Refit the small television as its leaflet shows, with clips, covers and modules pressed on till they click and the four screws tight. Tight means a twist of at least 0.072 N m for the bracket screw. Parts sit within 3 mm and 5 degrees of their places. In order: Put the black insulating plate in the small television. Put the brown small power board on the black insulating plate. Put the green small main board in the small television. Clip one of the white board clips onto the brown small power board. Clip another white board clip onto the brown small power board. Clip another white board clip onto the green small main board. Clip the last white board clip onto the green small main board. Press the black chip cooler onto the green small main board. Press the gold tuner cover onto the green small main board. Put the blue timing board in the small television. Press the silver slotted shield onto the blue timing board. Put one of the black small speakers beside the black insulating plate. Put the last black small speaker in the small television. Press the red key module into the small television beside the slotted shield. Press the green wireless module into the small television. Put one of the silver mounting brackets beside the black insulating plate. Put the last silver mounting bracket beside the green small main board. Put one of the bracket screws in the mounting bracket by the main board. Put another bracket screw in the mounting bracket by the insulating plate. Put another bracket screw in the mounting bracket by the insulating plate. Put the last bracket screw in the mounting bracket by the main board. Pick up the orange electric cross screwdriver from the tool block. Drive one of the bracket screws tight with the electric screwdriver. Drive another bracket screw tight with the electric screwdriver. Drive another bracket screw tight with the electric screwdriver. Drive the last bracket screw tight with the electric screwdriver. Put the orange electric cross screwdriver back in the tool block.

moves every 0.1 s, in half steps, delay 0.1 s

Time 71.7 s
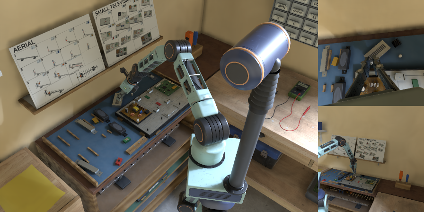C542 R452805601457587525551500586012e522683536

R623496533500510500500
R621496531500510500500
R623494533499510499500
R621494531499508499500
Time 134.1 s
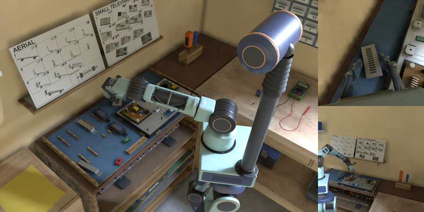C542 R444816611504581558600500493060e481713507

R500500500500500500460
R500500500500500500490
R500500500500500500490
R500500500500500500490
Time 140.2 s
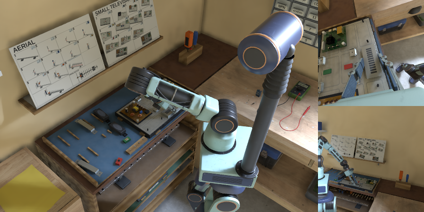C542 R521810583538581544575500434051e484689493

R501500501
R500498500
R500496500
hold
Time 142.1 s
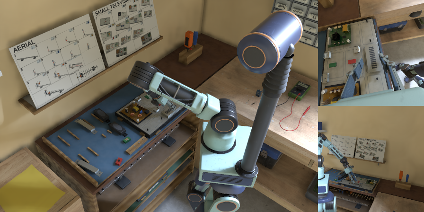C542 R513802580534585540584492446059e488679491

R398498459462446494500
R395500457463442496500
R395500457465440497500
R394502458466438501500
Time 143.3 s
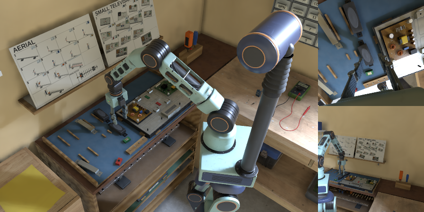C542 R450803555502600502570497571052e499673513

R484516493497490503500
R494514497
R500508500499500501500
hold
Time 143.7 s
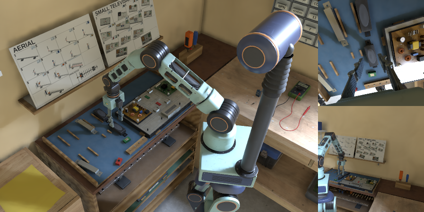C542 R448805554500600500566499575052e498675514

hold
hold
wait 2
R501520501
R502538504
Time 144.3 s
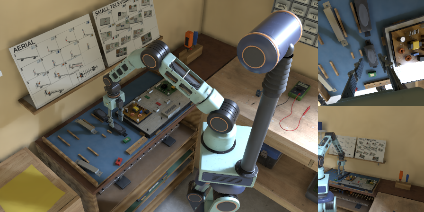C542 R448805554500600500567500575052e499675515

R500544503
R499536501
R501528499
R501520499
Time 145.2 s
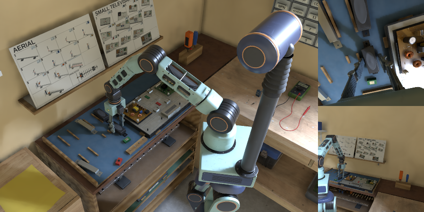C542 R448816554500600500567500575052e496682517

R500500500500500500460
R500500500500500500460
R500500500500500500490
R500500500500500500490
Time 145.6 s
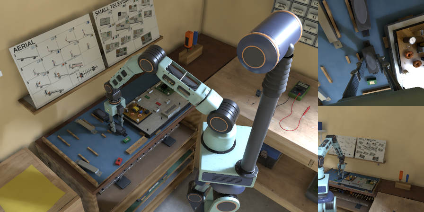C542 R448816554500600500567500575039e495682517

R500500500500500500490
hold
hold
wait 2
R500480500
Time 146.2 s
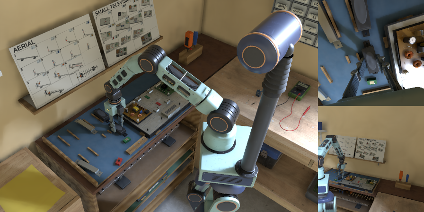C542 R448816554500600500567500575039e495682517

R500460500500498500500
R506444500500494500500
R517442502500486500500
R540452504500466500500
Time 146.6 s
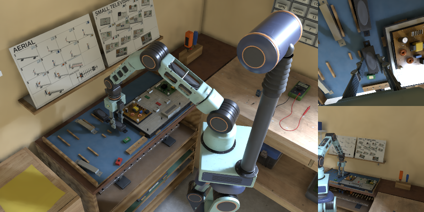C542 R450806554500600500563500578039e500674516

R561472505500446500500
R574488506501434499500
R581496507501428499500
R582500506500428500500
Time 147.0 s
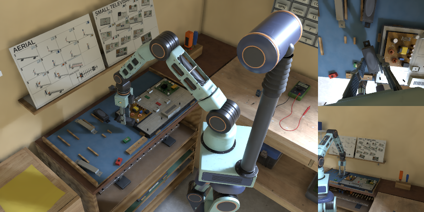C542 R462802555500600501528499596039e507667518

R581500507499428499500
R582500509500426497500
R581500507501426499500
R582500506500428500500
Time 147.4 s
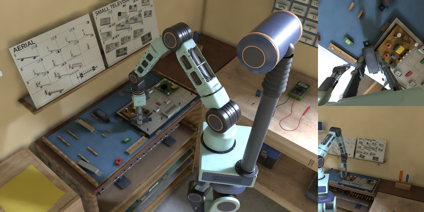C542 R480802557500600500473500596039e520660525

R579500506499432499500
R567502505500442497500
R551504504501454499500
R531510502500472500500
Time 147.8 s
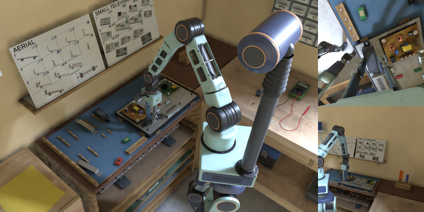C542 R496802557500600500432500573039e532657531

R517514502499486499500
R504512501
R500508500
R500502500501500501500
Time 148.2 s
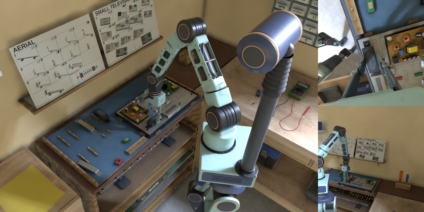C542 R499805558500600499425501566039e534658533

hold
hold
R500500500
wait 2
R500502497
R500506497499500499500
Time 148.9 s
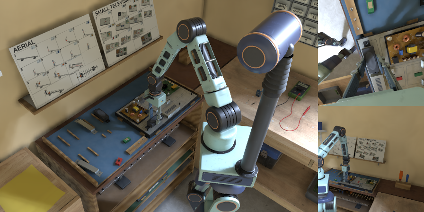C542 R499805558500600500425500566039e534658533

R500512497
R500516500
R500520500
R500518500
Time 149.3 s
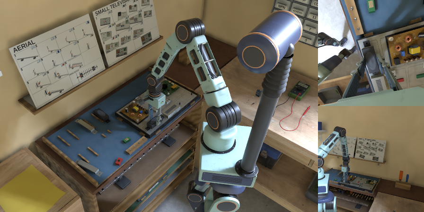C542 R499808557500600499425501566039e532660535

R500512500
R500506500
R500504500
hold
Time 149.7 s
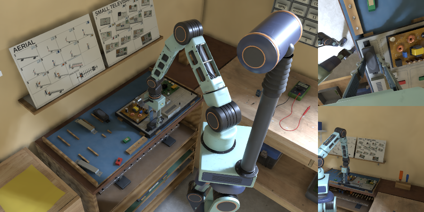C542 R499810557500600499425501566039e531661535

hold
hold
hold
R501504501500500500510
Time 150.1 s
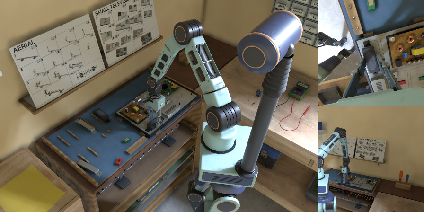C542 R499810557500600499425501566039e531661535

R501504501500500500508
hold
hold
hold
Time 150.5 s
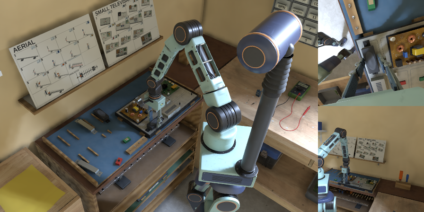C542 R499811557500600499425501566047e531662536

hold
R499478499
R493458502501504501505
R462458511504524504500
R427470519506546505500
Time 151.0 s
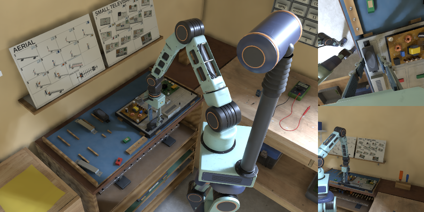C542 R498806558500600500426500567049e533658533

R400484527507560510500
R392494530506566514500
R392498530505568515500
R391498532506570517500
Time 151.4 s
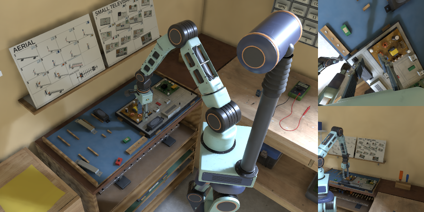C542 R480802563494600506459492591052e524660528

R392498530505568518500
R389498530503568520500
R391498532502568521500
R391500532501568523500
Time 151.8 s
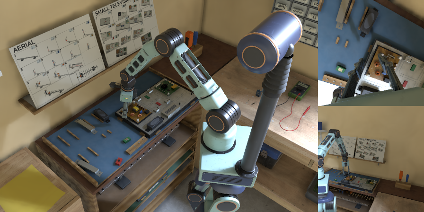C542 R456802570487598514510488599052e510667523

R395498530499564524500
R399500529499562524500
R416502525499552521500
R436506519498540517500
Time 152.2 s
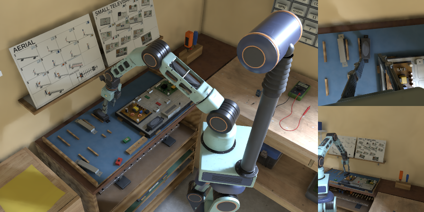C542 R433801577480596521557494582052e498678517

R465512514499524510500
R486516506500510506500
R497512503
R501508501
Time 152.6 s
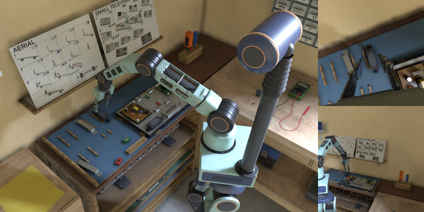C542 R423804579477594525573500568052e493685515

hold
hold
hold
hold
R500500500
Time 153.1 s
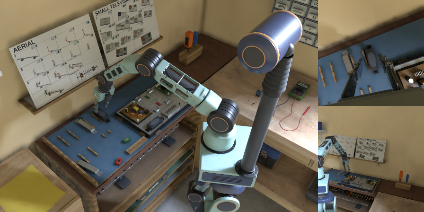C542 R424805580477594525573500568052e493685516

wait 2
R500518500500498500500
R500536500500496500500
R501544501
R501538499
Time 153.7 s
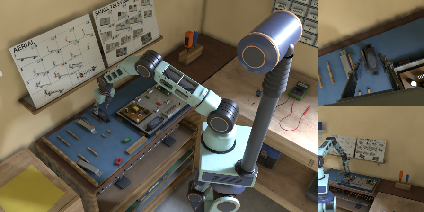C542 R424810580476594525572500570052e492688517

R499528499
R500520500
R500510500
hold
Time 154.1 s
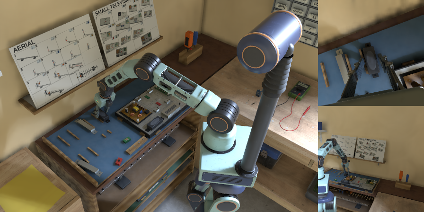C542 R424815580476594525572500570052e491692518

hold
R500500500500500500460
R500500500500500500460
R500500500500500500460
R500500500500500500460
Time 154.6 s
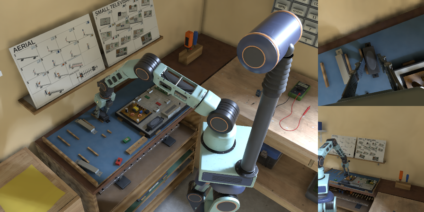C542 R424815579476594525572500570039e491692518

R500500500500500500490
R500500500500500500490
R500500500500500500490
hold
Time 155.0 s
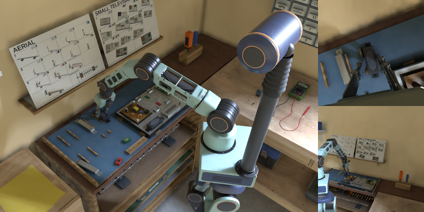C542 R424815579476594525572500570039e491692518

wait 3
R500480500
R501460501
R501444501
R510442501499504499500
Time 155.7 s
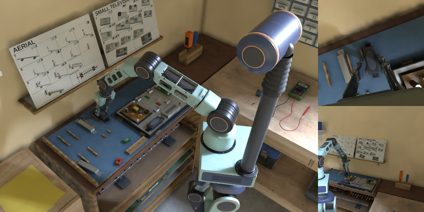C542 R424811580476594525572500570039e492689518

R536444509497514497500
R567454516494524497500
R596474527493532499500
R614494530493538496500
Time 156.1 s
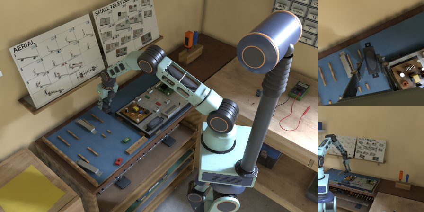C542 R432800581479595525578501562039e496679516

R623502533493542496500
R618500532494542497500
R621500531496544496500e516480501
R621500531496544496500e513486501
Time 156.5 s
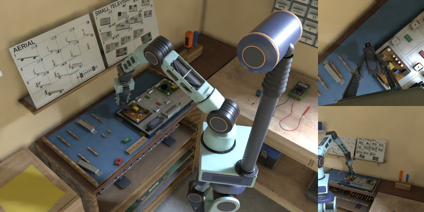C542 R460799589489596525595502532039e503670517

R621500531498544496500e514488505
R621502531498542496500e514490511
R623502533498542496500e515492514
R618500532501542496500e515496517
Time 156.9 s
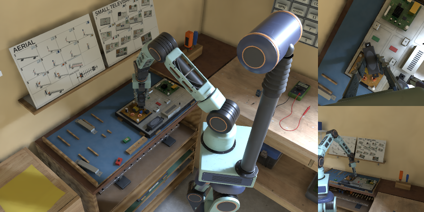C542 R484799595499597526600500504039e506668519

R618500529503544497500e513498515
R621500529503544497500
R620500530504542496500
R621500531504542496500
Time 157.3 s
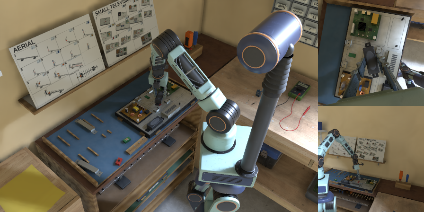C542 R513799602510596526595499468039e511668524

R620500530506542497500
R616500529508540497500
R596508524508534497500
R568516518506524497500
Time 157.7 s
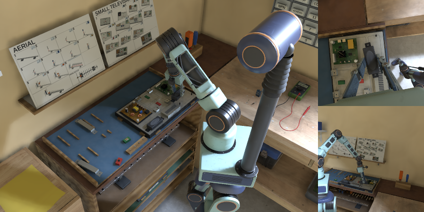C542 R536799608519595526582499443039e513669529

R539522511503512497500
R513522504501504499500
R500516500
R499508499
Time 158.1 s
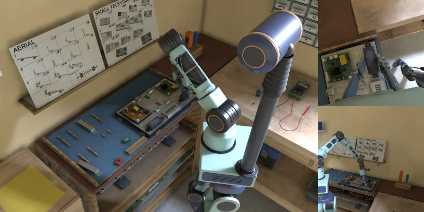C542 R546803610523594525575500434039e514673534

hold
hold
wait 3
R497502500
R496504499500498500500
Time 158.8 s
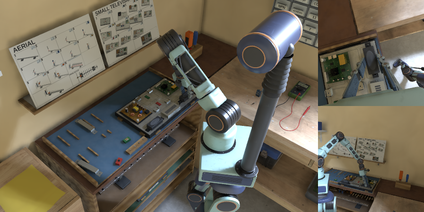C542 R545804610523594526575500434039e514674534

R496510499
R500516500
R500518500
R500518500
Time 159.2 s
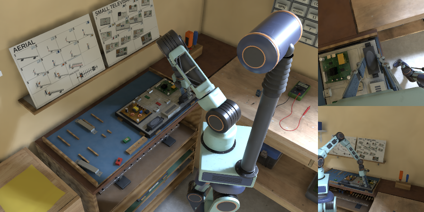C542 R545806610523594526576500435039e513675535

R500512500
R500508500
hold
R500504500500500500500
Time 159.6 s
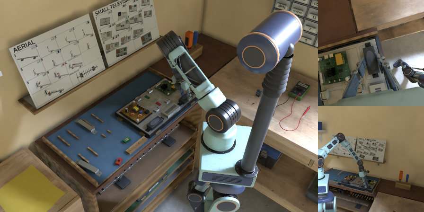C542 R545809610523594526576500435039e513677536

hold
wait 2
R500504500500500500510
R500504500500500500508
hold
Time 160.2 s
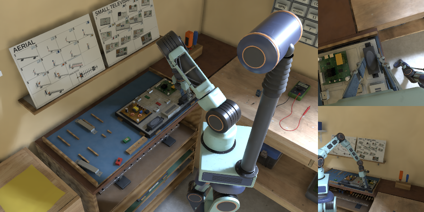C542 R545809610523594526576500435041e513677536

R500500500
hold
hold
R498478496
R491458489
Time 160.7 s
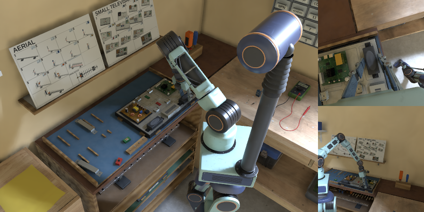C542 R545809610523594526576500435047e513677536

R468462459496496502500
R441482425492492503487
R426494409492492503500
R420500401492492503500
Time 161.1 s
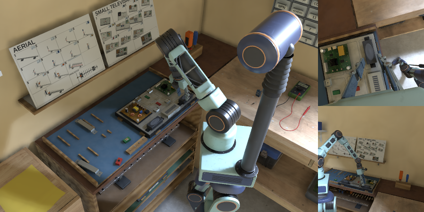C542 R536802599520595524578499438040e510668524

R423502401490490502500
R422502402489490503500
R423502403490492505500
R423502403490492505500
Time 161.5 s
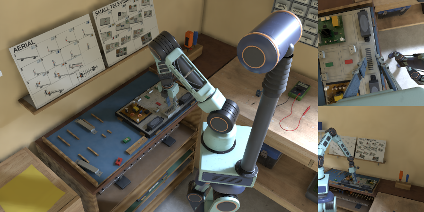C542 R521802580517596520582497443034e506665513

R425502402490490505500
R423500403490490505500
R423500403490490505500
R422500402490490505500
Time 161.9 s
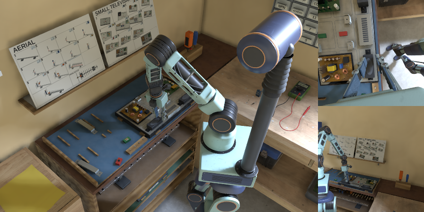C542 R504803559513598515586497449034e503661499

R420502401492492506500
R423502403493492504500
R422500402492490506500
R423500403492490506500
